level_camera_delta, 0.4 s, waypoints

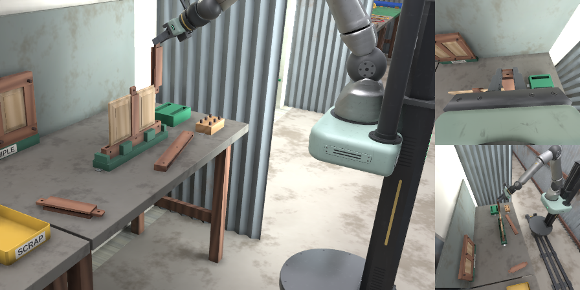R -175 333 1643, -73 57 37, 45 0 89, 23. Base. Camera 690, 2 39 92, 100 -6 0

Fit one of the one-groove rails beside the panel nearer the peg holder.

R500573500500500500477 B500500500
